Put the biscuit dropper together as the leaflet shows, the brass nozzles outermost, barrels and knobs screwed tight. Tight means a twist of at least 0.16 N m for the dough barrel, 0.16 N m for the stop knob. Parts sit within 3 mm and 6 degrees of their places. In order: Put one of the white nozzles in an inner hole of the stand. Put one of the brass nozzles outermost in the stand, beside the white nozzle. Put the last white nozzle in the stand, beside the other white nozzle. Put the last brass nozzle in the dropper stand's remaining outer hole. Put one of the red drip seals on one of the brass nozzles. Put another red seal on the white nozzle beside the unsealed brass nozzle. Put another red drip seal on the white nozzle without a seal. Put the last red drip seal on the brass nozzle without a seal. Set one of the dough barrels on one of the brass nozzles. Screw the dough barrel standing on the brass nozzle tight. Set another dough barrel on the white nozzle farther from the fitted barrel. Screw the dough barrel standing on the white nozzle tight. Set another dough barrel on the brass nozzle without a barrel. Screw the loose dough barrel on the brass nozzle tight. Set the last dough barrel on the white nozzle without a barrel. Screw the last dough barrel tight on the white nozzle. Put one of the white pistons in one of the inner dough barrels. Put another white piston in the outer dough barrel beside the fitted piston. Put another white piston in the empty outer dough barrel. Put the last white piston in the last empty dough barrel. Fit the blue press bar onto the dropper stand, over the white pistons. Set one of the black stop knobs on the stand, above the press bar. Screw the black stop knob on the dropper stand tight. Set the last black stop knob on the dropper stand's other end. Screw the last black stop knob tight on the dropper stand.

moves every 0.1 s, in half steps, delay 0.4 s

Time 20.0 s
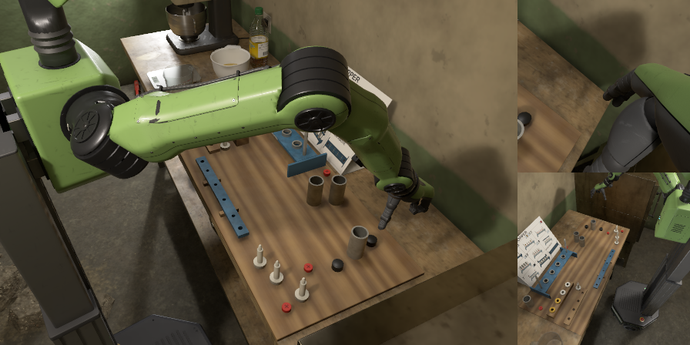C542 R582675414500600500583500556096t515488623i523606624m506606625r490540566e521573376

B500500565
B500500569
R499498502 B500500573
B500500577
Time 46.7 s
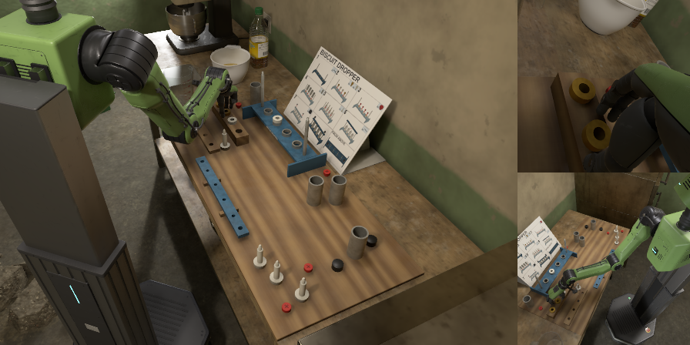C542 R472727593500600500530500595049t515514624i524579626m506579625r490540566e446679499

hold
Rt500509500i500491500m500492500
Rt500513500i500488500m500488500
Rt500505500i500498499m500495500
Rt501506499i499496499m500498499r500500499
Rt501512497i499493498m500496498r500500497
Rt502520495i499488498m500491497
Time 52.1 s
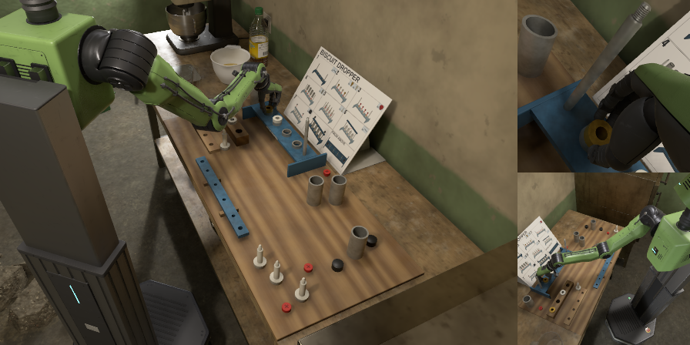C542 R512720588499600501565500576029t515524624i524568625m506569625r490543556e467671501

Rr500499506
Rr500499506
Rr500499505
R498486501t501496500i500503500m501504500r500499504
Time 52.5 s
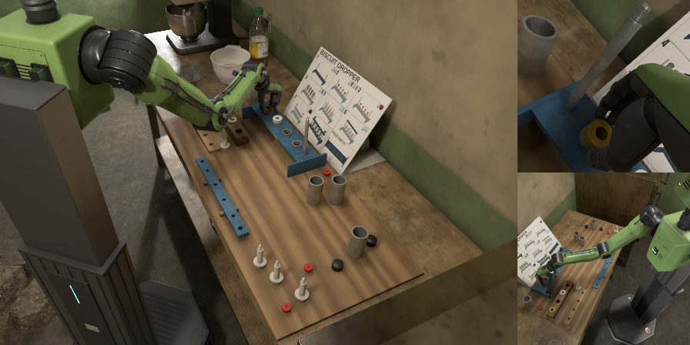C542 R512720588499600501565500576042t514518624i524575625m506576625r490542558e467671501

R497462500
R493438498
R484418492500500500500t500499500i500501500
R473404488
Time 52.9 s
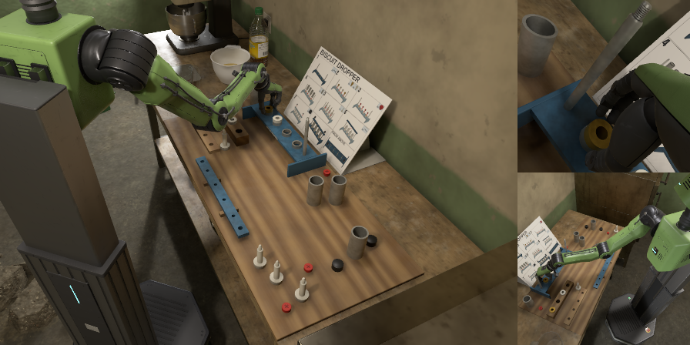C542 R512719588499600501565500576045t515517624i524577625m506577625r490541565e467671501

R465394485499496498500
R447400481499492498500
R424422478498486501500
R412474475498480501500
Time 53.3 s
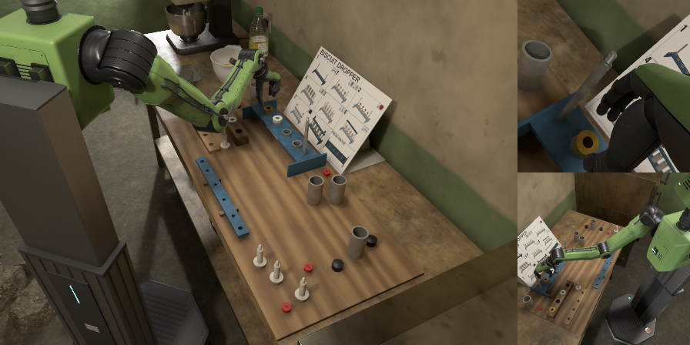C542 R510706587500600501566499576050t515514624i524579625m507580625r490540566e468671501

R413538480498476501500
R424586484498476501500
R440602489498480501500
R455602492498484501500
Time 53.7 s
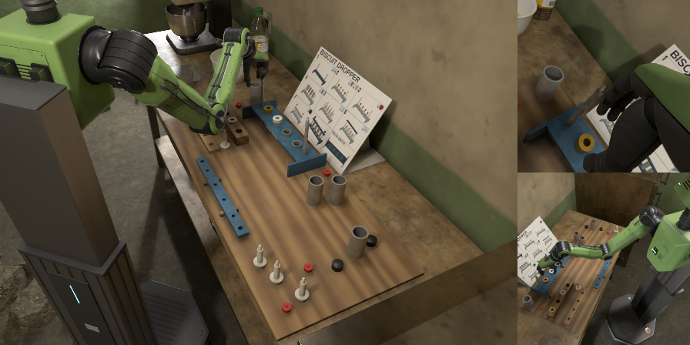C542 R497687583501600501560499580050t515514624i524579625m507580625r490540566e465672500

R466592496500488500500
R476582499500492500500
R486572498500494500500
R492560499
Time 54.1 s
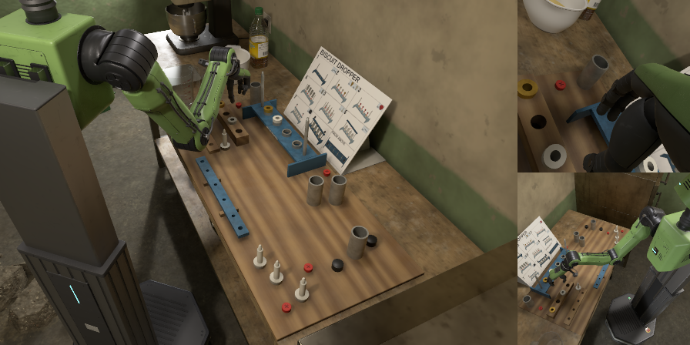C542 R482707579500600500545500589050t515514624i524579625m507580625r490540566e452682491

R496548498
R497532500
hold
hold
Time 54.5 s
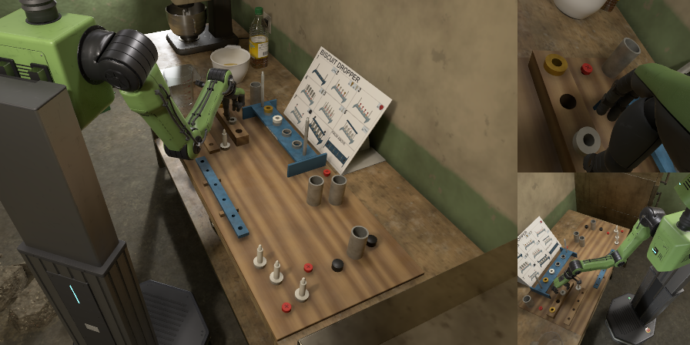C542 R479723579500600500541500591050t515514624i524579625m507580625r490540566e448685487

hold
R500500500t500509500i500492500m500492500
Rt500512500i500488500m500488500
Rt500511500i500489500m500488500
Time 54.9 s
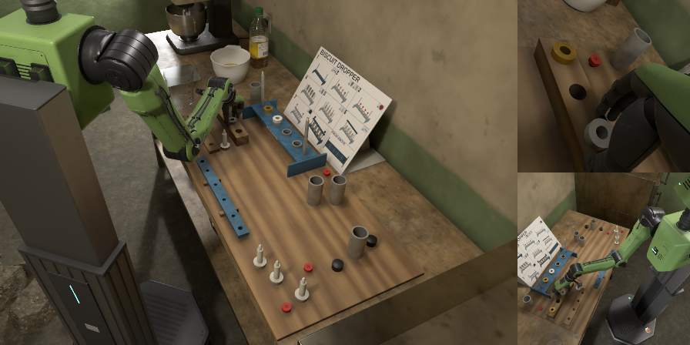C542 R478727579500600500540500591050t515514624i524579625m507580625r490540566e448685486

Rt500504499i500498499m500499499
Rt501511497i499496498m499497498r500500498
Rt501518495i499493498m499493497r500500497
R500486500i499491498m499491497r500500497
R500464500t501516496i499490498r500500497
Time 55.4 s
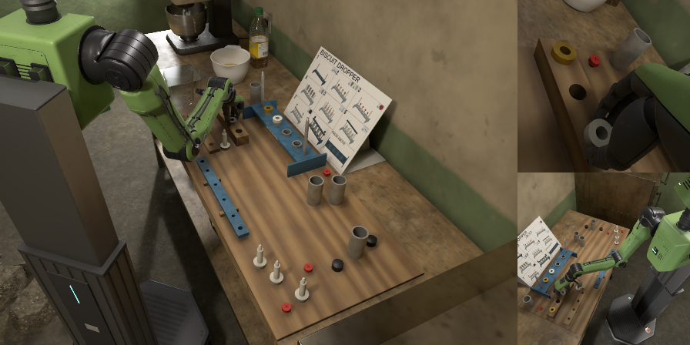C542 R478727579500600500541500591030t515524624i524568626m507569625r490540566e448685486

R508442497500504500500m500491498r500500497
R521428491500508500500t501517496r500500497
R547430478500518500500r500500497
R579446461500532500500
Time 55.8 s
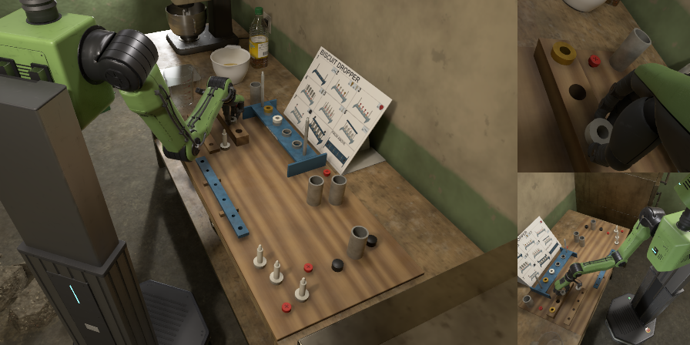C542 R478725579500600500541500591027t515527623i524568625m506569624r490540563e448685486

R598460450500542500500i499492498r500501497
R609470447500546500500
R607478448500546500500t501515495m500492497
R601484451500546500500t501515496i499493498r500501499
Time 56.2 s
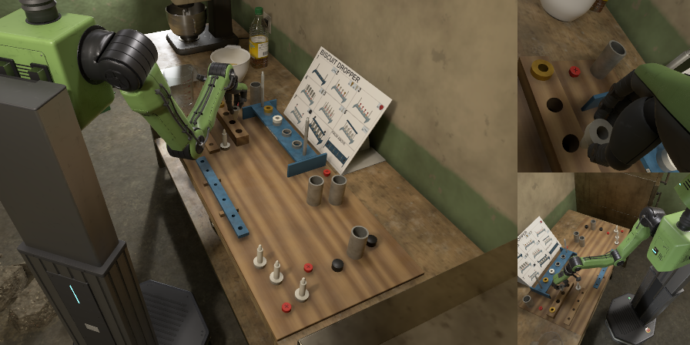C542 R483712576500600500547500588027t515526624i524567625m506569625r490540559e452684487

R590490456500540500500m500493497
R583496460499534498500r500502499
R571504464499530498500t501516496m500492498
R559510468499524498500
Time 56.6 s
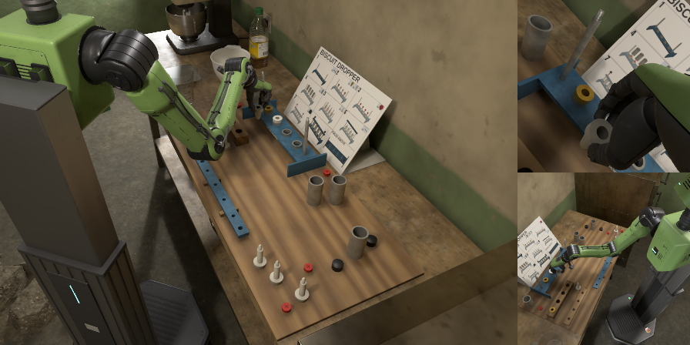C542 R508705564500600501576500565027t515526624i524567625m506569625r490541556e470679480

R541518478499514498500t501517495i499492498
R521526488m500492497
R506522495t501516496
R500510497
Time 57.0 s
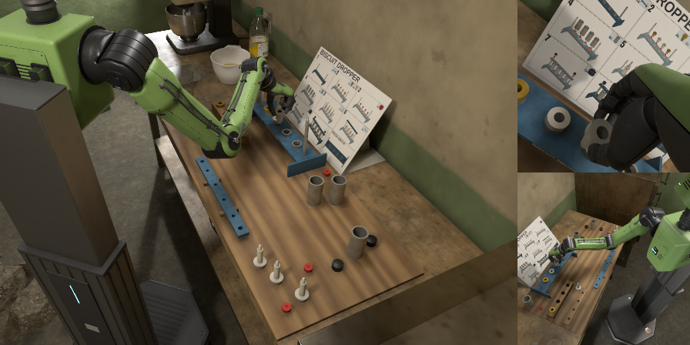C542 R523705557500600500589500546027t515526624i524567625m506569625r490543555e477676478

hold
R500500500
hold
R498502501500498500500
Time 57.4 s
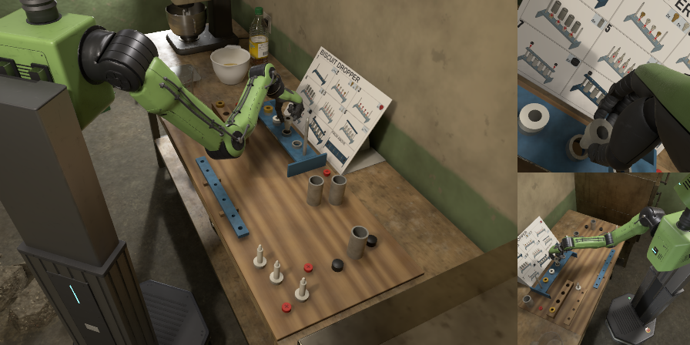C542 R528710554500600500591500541027t515526624i524567625m507569625r490544555e479676476

R497506502497496500500
R497514502497494500500
R497520502
R498522501500496500500
R500520500
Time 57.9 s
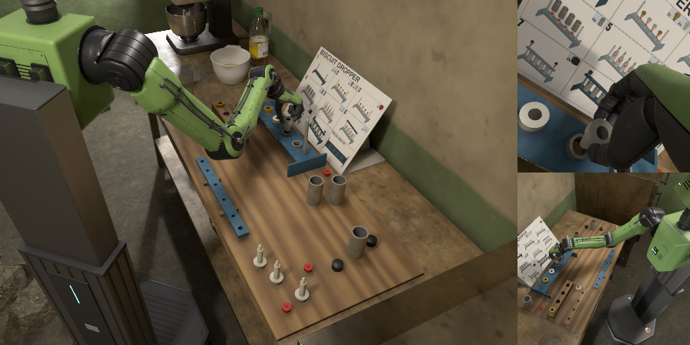C542 R528710554501600500591500542027t515526624i524567625m507569625r490544555e479676476

R500516500500498500500
R500514500500498500500
R500514500
R499516498500498500500
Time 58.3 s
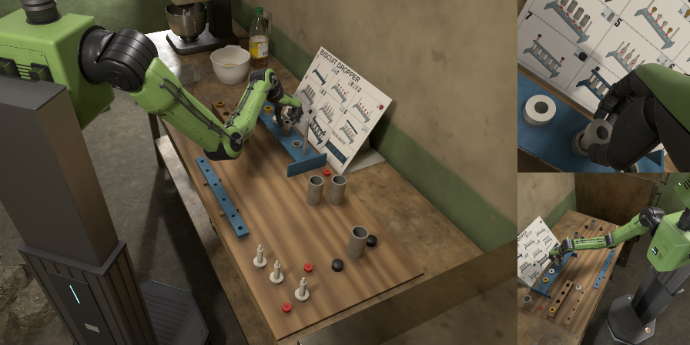C542 R528715555500600499589500545027t515526624i524567625m507569625r490544555e478676476

R499516498
R500514500500498500500
R498510501
R498504501
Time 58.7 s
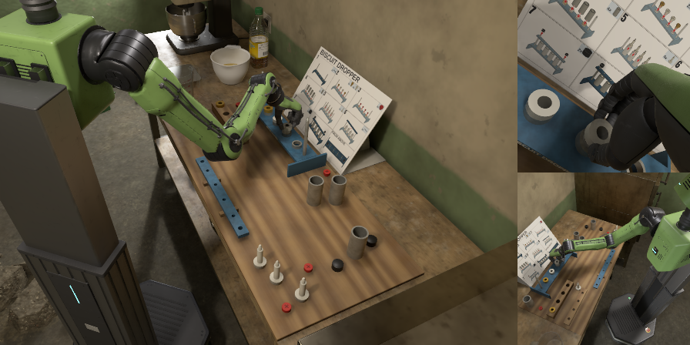C542 R528717555500600499589500546027t515526624i524567625m507569625r490544555e478677475

Rt502515496i498493499
hold
hold
Rt501508498i500496499m500496499
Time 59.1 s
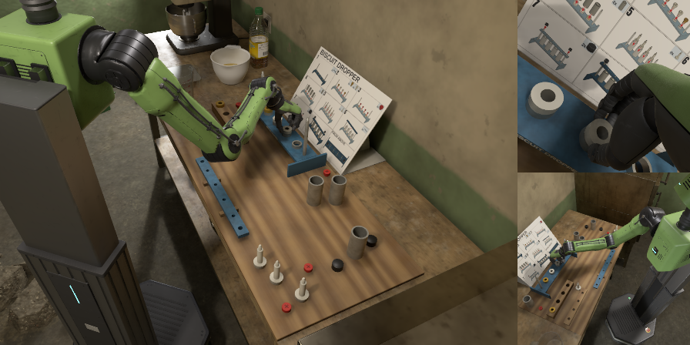C542 R528720555500600499588500547027t515526624i524567625m507569625r490544555e477677475

Rt499500500i501500500m500500501
Rt499499500i500501500m500502500
Rt500498500i500503500m500503500
Rt500497500i500504500m500504500
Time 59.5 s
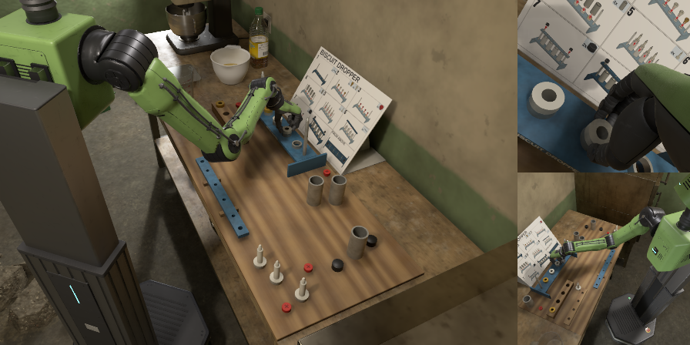C542 R528720555500600499588500547027t516526624i523568625m507569625r490544555e477677475

Rt500494500i500506500m500506500r500499503
Ri500505500m500504500r500499505
Rt500496500r500499505
Rr500499505
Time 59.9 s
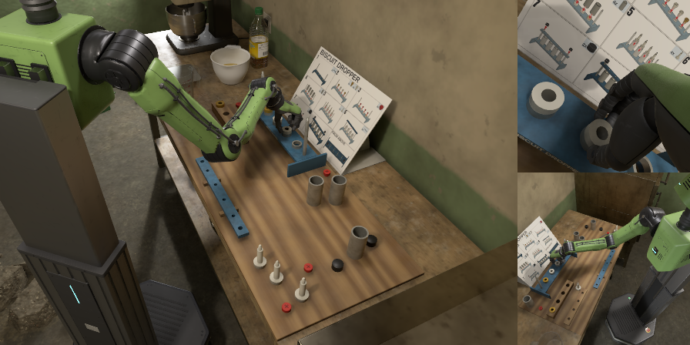C542 R528720555500600499588500547031t515524624i524569625m507571625r490544555e477677475

Rr500499505
R498486501t500496500i500504500m499503500r500498504
R497464502500502500500r500499503
R478454517500494500500
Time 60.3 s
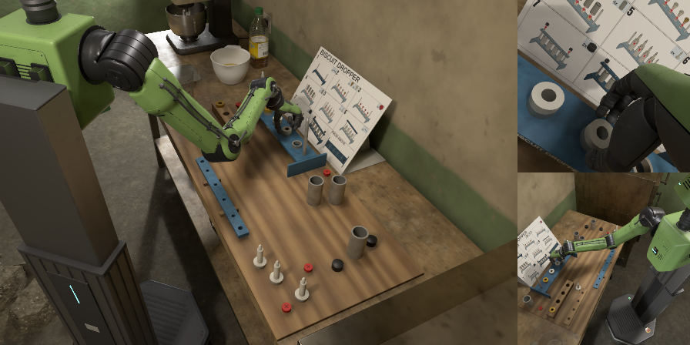C542 R528720555500600499588500547043t515518624i524576625m507576625r490542561e477677475

R448462544500478500500t500499500m500501500
R423476566497462500500
R407488579496452498500
R399496585498448497500
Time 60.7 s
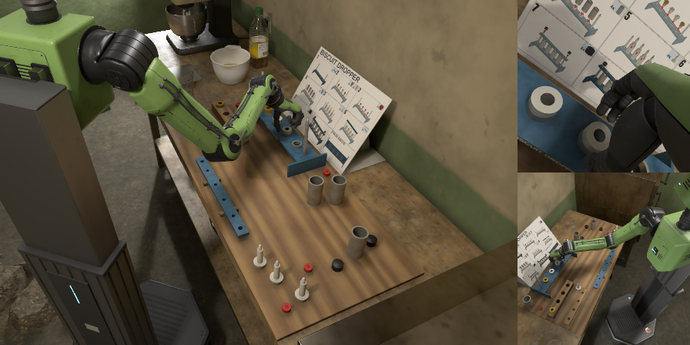C542 R527716555501600499589500547049t515515624i524579625m506579625r490540566e477677476

R397502586498446497500
R397506586499448496500
R395510586499450496500
R396512585499452496500
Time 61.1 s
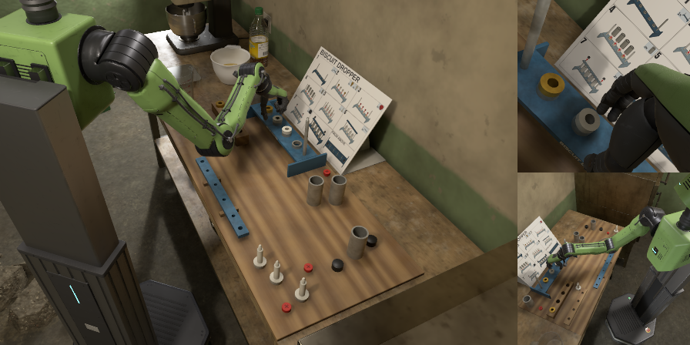C542 R511711569502600497571501570050t515514624i524580625m506579625r490541566e467679486

R399516582499454496500
R407520576499460496500
R415522567500466497500
R433528553502476499500
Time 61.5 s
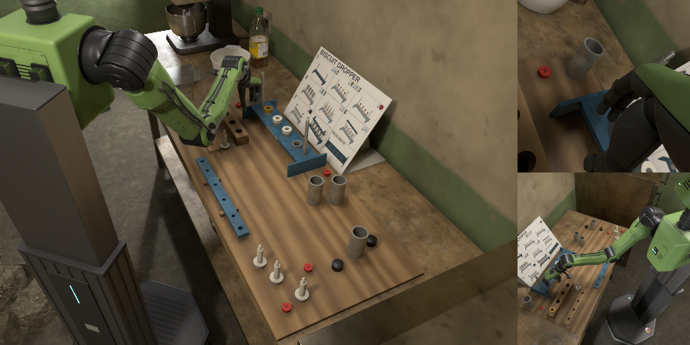C542 R489713588506600497539500592050t515514624i524580625m506579625r490541566e454677499

R451538538502484499500
R470542524500490500500
R485542510
R496532501
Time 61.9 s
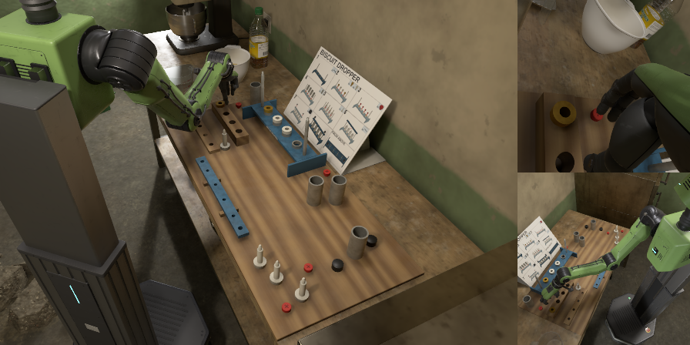C542 R472716602509600498514500599050t515514624i524580625m506579625r490541566e447673508

R499516498
hold
hold
Rt500509500i500491500m500492500
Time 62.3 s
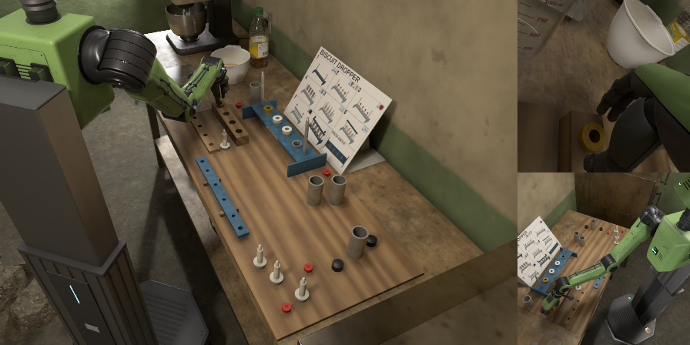C542 R465725608510600499505501600050t515514624i524580625m506579625r490541566e444670513

Rt500512500i500488500m500488500
Rt500511500i500488500m500489500
Rt501504499i499498499m500498499
Rt501510498i499496499m500496498r500500498
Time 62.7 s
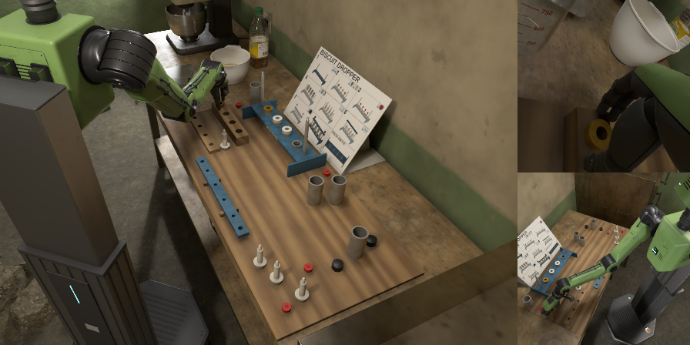C542 R465727607510600499506500600047t515516624i524578626m506577625r490541566e444670513

Rt502517496i499493498m500492497r500500497
R501486502t501518495i499491498r500500497
R501464502t501518495i499490497m500490497r500500497
R508442494502502499500i499489498r500500497
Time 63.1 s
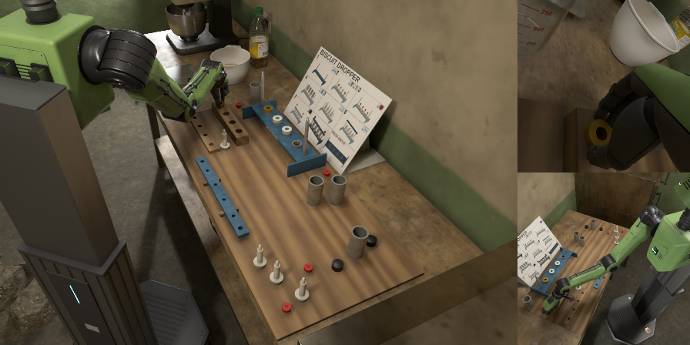C542 R465727607510600499506500600030t515525624i523570625m506569625r490541566e444670513

R521430478500506500500r500500497
R544436455500514500500i499490498r500500497
R567452434500524500500
R584470419498532501500t501516496i499491498m500492498r500501497
